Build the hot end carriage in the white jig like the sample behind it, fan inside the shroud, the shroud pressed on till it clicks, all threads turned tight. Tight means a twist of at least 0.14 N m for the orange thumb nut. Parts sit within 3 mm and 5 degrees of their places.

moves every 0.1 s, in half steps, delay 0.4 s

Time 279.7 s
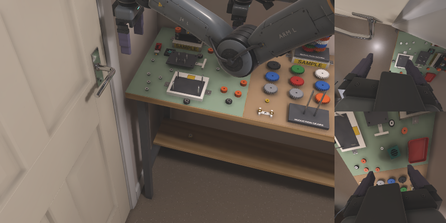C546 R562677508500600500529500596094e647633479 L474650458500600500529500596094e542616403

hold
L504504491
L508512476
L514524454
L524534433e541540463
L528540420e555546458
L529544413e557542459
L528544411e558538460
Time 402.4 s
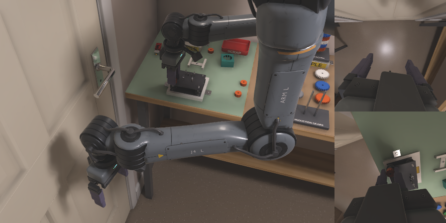C546 R505701473500600500559500580024e594637468 L463700365500600500547500588094e552637360

R500500500500616500500
R498500501500616500500e464494483
R497500499500616500500
R499500498500616500500e475494482
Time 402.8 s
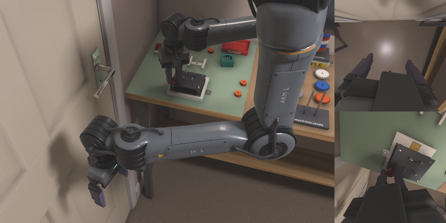C546 R505701473500600500600500504024e591637466 L463700365500600500547500588094e552637360

R500500500500616500500e488496490
R500500500500616500500e495498496
R500500500500618500500e501500502
R500500500500614500500e500500500
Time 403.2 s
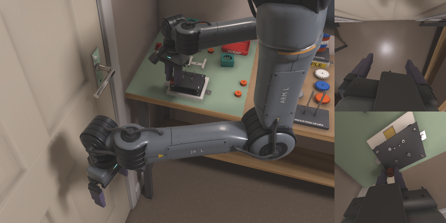C546 R505701473500600500574500432024e585636463 L463700365500600500547500588094e552637360

R500500500500598500500e496500497
R500500500500576500510e495498496
R500500500500542500507
hold
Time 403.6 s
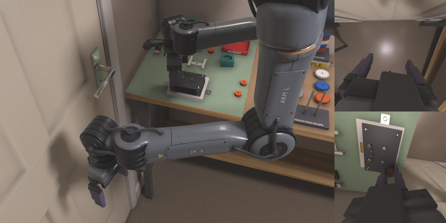C546 R505701473500600500484500401024e584635462 L463700365500600500547500588094e552637360

R500500500500502500500
R500500500500496500500
R500500500500470500500
R500500500500438500500
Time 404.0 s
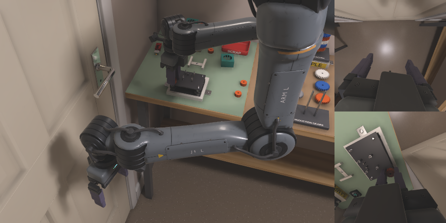C546 R505701473500600500450500413034e583635461 L463700365500600500547500588094e552637360

R500500500500412500500
R500500500500392500500
R500500500500384500500
R501500502500384500500
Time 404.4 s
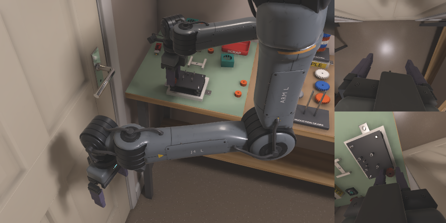C546 R505701473500600500464500407031e583635461 L463700365500600500547500588094e552637360

R500500500498384501500
R502500499498384501500
R500500500500384500500
R500500500500384500500
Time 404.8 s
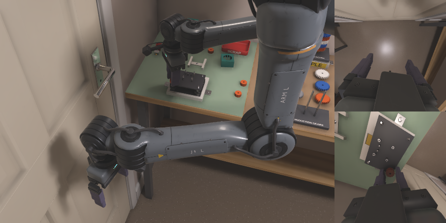C546 R505701473500600501554500416031e590636467 L463700365500600500547500588094e552637360

R500500500500384500500
R500500500499384498500
R500500500499384498500
R497498499498384501500
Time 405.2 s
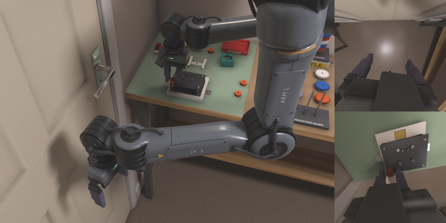C546 R505701473500600501599500489031e594637468 L463700365500600500547500588094e552637360

R500500500498384501500
R500500500500384500500
R500500500500384500500
R500500500500382500500
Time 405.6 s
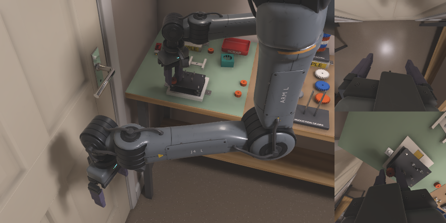C546 R505701473500600500571500571031e595637469 L463700365500600500547500588094e552637360

R500500500499382498500
R500500500499384498500e474498511
R499500498500384500500
R500500500500384500500
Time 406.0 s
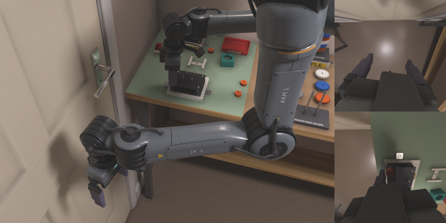C546 R505701473500600500500500600031e594637470 L463700365500600500547500588094e552637360

R500500500499384498500
R500500500499384498500
R500500500500384500500e482496516
R500500500500384500500e496498505
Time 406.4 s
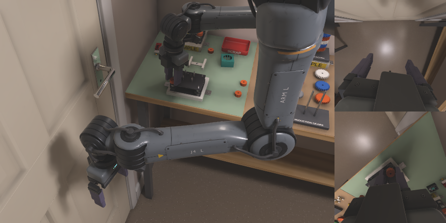C546 R505701473500600501416500554031e588636474 L463700365500600500547500588094e552637360

R502500499499382498500e497498499
R499500498499386498500e497500499
R500500500500402500500e502502499
R500500500500426500489e502502499
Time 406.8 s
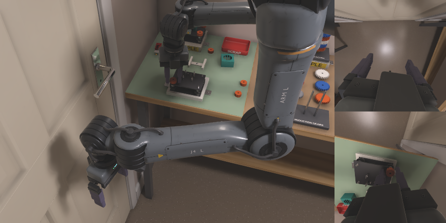C546 R505701474500600501405500468031e584635477 L463700365500600500547500588094e552637360

R500500500500458500500
hold
hold
hold
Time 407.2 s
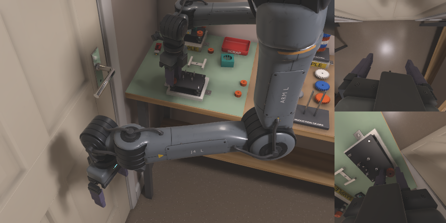C546 R505701473500600500451501413031e584635477 L463700365500600500547500588094e552637360

R500500500500500500494
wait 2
R500500500500530500500
R500500500500564500500
R500500500500590500500
R500500500500608500500
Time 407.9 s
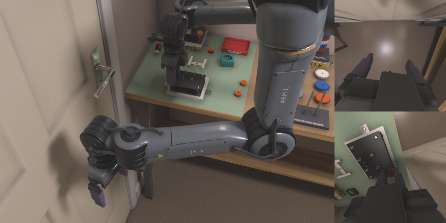C546 R505701473500600500457500410024e584635477 L463700365500600500547500588094e552637360

R500500500500616500500
R500500500500616500500
R500500500500616500500
R500500500500616500500
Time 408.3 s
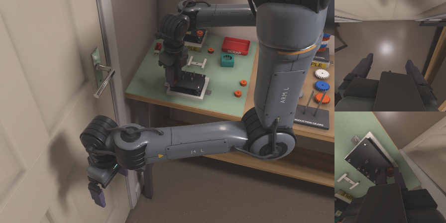C546 R505701473500600500417500444024e588636473 L463700365500600500547500588094e552637360

R500500500500616500500
R500500500500616500500
R500500500500616500500
R500500500500616500500
